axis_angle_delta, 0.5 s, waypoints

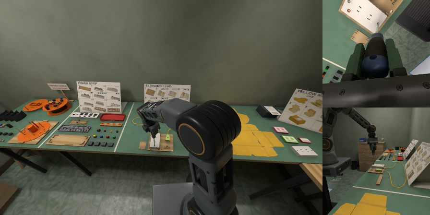R 429 187 206, 11 -13 -99, -76 -65 1, 31. Base. Camera 24 162 745, 75 -4 -66, -6 -100 0

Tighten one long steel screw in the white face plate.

position: -0.1 -0.1 -0.5; rotation: 0.01 0.00 1.00 47.7; gripper: 2.2
base: 0.0 0.0 0.0
